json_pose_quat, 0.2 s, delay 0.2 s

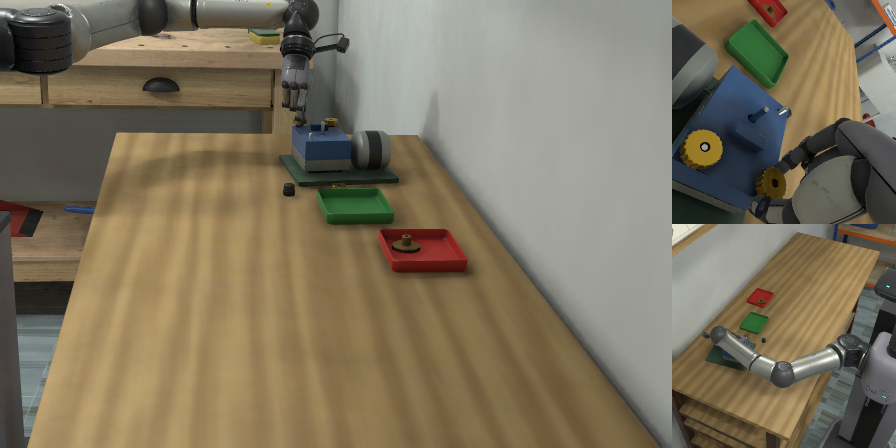R 195 -597 91, 1 0 -100, -100 8 -1, 14, tips 14 22 105, 12 58 106, 6 38 53, -8 37 47. Base. Camera -1633 -618 549, 94 -3 -34, -1 -100 4
{"arm": {"position": [0.195, -0.597, 0.091], "rotation": [0.001, -0.677, 0.736, -0.003], "gripper": 0.014, "thumb": [0.014, 0.022, 0.105], "index": [0.012, 0.058, 0.106], "middle": [0.006, 0.038, 0.053], "ring": [-0.008, 0.037, 0.047]}, "base": [0.000, 0.000, 0.000]}

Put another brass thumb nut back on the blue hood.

{"arm": {"position": [0.195, -0.597, 0.092], "rotation": [0.000, -0.945, 0.328, 0.000], "gripper": 0.018, "thumb": [0.014, 0.019, 0.105], "index": [0.013, 0.060, 0.105]}}
